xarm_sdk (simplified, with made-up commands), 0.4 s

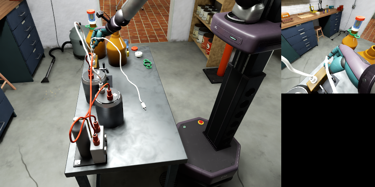R 691 -332 236, 57 14 -81, 25 -97 0, 3, tips 15 34 124, 16 60 125, 6 45 63, -10 43 56, -22 42 51. Base. Camera 754 671 726, -24 -72 -65, -95 32 0
arm.set_servo_cartesian([691.0, -331.8, 236.2, 179.9, -35.8, 14.5])
arm.set_gripper_position(31)
arm.move_thumb(15.4, 33.8, 123.6)
arm.move_index(16.5, 59.7, 125.2)
arm.move_middle(6.4, 44.8, 62.6)
arm.move_ring(-10.1, 43.1, 55.5)
arm.move_little(-21.9, 41.8, 51.1)
base.move(0.0, 0.0, 0.0)

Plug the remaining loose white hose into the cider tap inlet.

arm.set_servo_cartesian([692.1, -331.3, 218.3, 179.2, -35.8, 15.0])
arm.set_gripper_position(0)
arm.move_thumb(21.3, 65.0, 109.4)
arm.move_index(21.9, 27.6, 108.2)
arm.move_middle(6.4, 44.8, 62.5)
arm.move_ring(-10.3, 43.4, 55.2)
arm.move_little(-21.5, 41.8, 51.1)
base.move(-0.1, 0.0, 0.0)
